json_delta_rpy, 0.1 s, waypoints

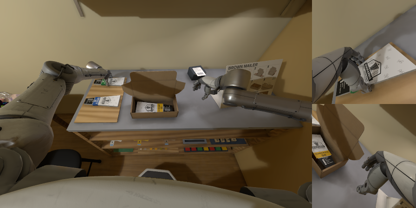R 600 -213 1005, 7 4 -100, 89 46 8, 60, tips 12 13 134, 25 89 135, 6 89 136, -12 89 131. L 831 479 845, 0 0 -100, -99 -16 0, 74, tips 11 -5 134, 25 -95 135, 6 -95 135, -11 -94 131. Base. Head 5 53. Camera 131 7 1491, 60 5 -80, 9 -100 0

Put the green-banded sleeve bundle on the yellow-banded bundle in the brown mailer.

{"right": {"position": {"x": -0.3, "y": 0.1, "z": 0.2}, "rotation": {"roll": -0.2, "pitch": 0.1, "yaw": 0.0}, "grip": 0.59, "thumb": {"thumb_x": -0.2, "thumb_y": 0.1, "thumb_z": 0.0}, "index": {"index_x": 0.0, "index_y": -0.1, "index_z": 0.0}, "ring": {"ring_x": 0.0, "ring_y": 0.2, "ring_z": 0.0}}, "left": {"position": {"x": 0.6, "y": 0.2, "z": 5.4}, "grip": 0.57, "thumb": {"thumb_x": 0.8, "thumb_y": -22.7, "thumb_z": -1.0}, "index": {"index_x": -0.9, "index_y": 12.1, "index_z": 0.0}, "middle": {"middle_x": 0.0, "middle_y": 7.0, "middle_z": -0.3}, "ring": {"ring_x": 0.0, "ring_y": 2.5, "ring_z": 0.0}}, "base": {"forward": 0.5, "left": 0.3, "turn_left": 0.0}, "head": {"pan": 0.1, "tilt": 0.0}}
